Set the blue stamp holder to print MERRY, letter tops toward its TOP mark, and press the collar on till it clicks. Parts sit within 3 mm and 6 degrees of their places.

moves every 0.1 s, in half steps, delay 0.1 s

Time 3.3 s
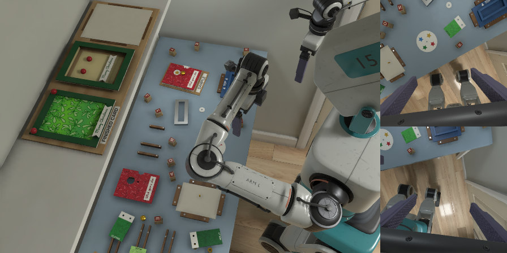C559 R582764459500600500558500582128e654695482 L530779419500600500557500582128e494723354

hold
B501500495
B505500481
B509500463
B513499449
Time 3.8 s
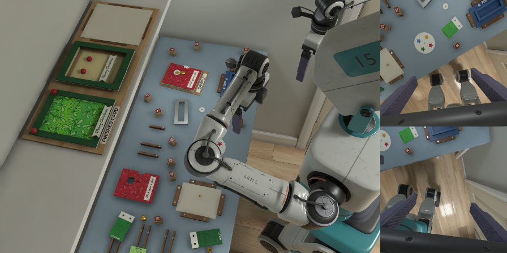C559 R586764461500600500562500578128e659695480 L531779424500600500562500578128e492723361

R502500502 L502500502 B515499441
L502500502 B515499440
B513500446
B510500459
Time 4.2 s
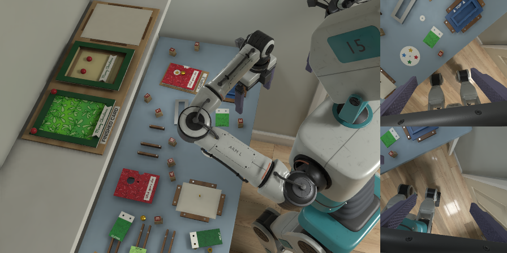C559 R598764469500600500575500566128e673695474 L538779442500600500575500566128e487723387

B506500476
L498500498
R498500498
hold
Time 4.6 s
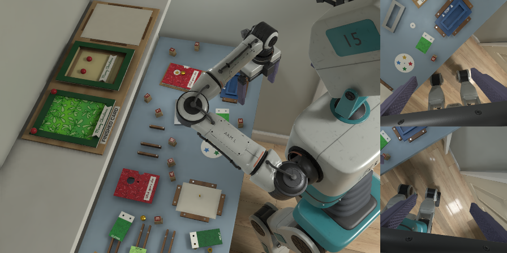C559 R601764470500600500578500562128e676695472 L539779446500600500578500563128e487723393

hold
hold
L492524499500480500460
L484552498500456500460
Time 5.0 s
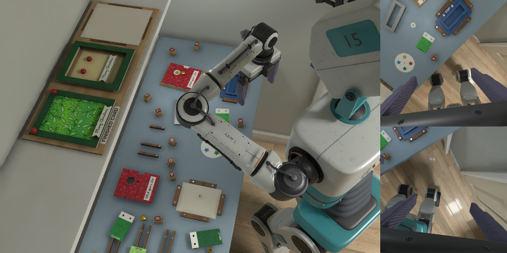C559 R601764470500600500578500563128e676695472 L539781445500600500574500568128e486724392

L478576498500436500460
L473592497500424500500
L471602495500422500460
L471602495500424500460
